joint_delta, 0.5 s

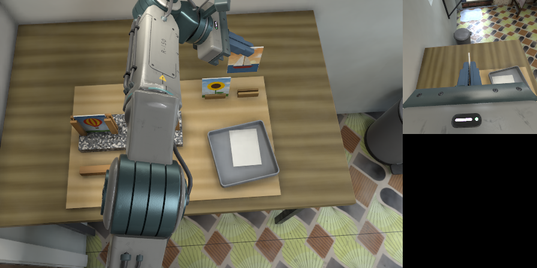R joints 20 49 21 59 -71 80 -78, 706 -284 241, 1 -79 -61, -100 -1 0, 3. Torso joints 485. Base. Camera 257 -158 893, 37 -2 -93, -6 -100 0

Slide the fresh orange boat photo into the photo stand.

R429424524639525563618502 B500500500
